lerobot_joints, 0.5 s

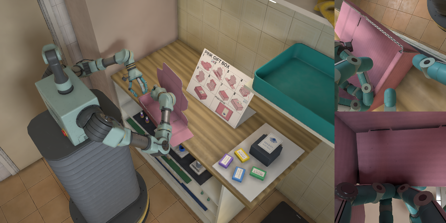R joints 37 17 -45 91 87 -63 -79, 532 79 877, 23 84 -49, -77 46 44, 0, tips 0 -1 137, -4 8 145, -10 -2 147. L joints 40 37 -39 99 122 -101 34, 460 112 890, -10 -69 -72, -80 49 -36, 57, tips 0 42 147, 30 -18 147, -29 -17 147. Torso joints 386. Base. Camera -184 -1024 2191, 38 53 -76, 77 -63 -5
{"right_j1.pos": 36.9, "right_j2.pos": 16.8, "right_j3.pos": -45.0, "right_j4.pos": 91.2, "right_j5.pos": 87.3, "right_j6.pos": -62.7, "right_j7.pos": -79.3, "right_grip.pos": 0, "right_thumb_x.pos": 0.0, "right_thumb_y.pos": -1.1, "right_thumb_z.pos": 136.6, "right_index_x.pos": -3.8, "right_index_y.pos": 8.1, "right_index_z.pos": 145.3, "right_middle_x.pos": -10.2, "right_middle_y.pos": -2.2, "right_middle_z.pos": 146.7, "left_j1.pos": 40.0, "left_j2.pos": 36.9, "left_j3.pos": -38.5, "left_j4.pos": 98.5, "left_j5.pos": 121.6, "left_j6.pos": -100.8, "left_j7.pos": 33.7, "left_grip.pos": 40, "left_thumb_x.pos": 0.0, "left_thumb_y.pos": 42.0, "left_thumb_z.pos": 147.0, "left_index_x.pos": 29.8, "left_index_y.pos": -17.5, "left_index_z.pos": 146.9, "left_middle_x.pos": -29.0, "left_middle_y.pos": -16.8, "left_middle_z.pos": 147.0, "t1.pos": 386.2, "forward.pos": 0.0, "left.pos": 0.0, "turn_left.pos": 0.0}

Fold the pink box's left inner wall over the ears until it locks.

{"right_j1.pos": 36.5, "right_j2.pos": 16.7, "right_j3.pos": -45.3, "right_j4.pos": 90.2, "right_j5.pos": 87.0, "right_j6.pos": -62.8, "right_j7.pos": -80.0, "right_grip.pos": 0, "right_thumb_x.pos": 0.0, "right_thumb_y.pos": -13.0, "right_thumb_z.pos": 144.5, "right_index_x.pos": -5.8, "right_index_y.pos": -2.8, "right_index_z.pos": 142.0, "right_middle_x.pos": 0.9, "right_middle_y.pos": -0.3, "right_middle_z.pos": 142.6, "left_j1.pos": 46.4, "left_j2.pos": 36.5, "left_j3.pos": -46.9, "left_j4.pos": 104.2, "left_j5.pos": 115.3, "left_j6.pos": -105.3, "left_j7.pos": 45.8, "left_grip.pos": 22, "left_thumb_x.pos": 0.0, "left_thumb_y.pos": 25.3, "left_thumb_z.pos": 144.0, "left_index_x.pos": 15.7, "left_index_y.pos": -9.5, "left_index_z.pos": 142.6, "left_middle_x.pos": -15.3, "left_middle_y.pos": -9.1, "left_middle_z.pos": 142.6, "t1.pos": 385.8, "forward.pos": 0.0, "left.pos": 0.1, "turn_left.pos": 0.0}
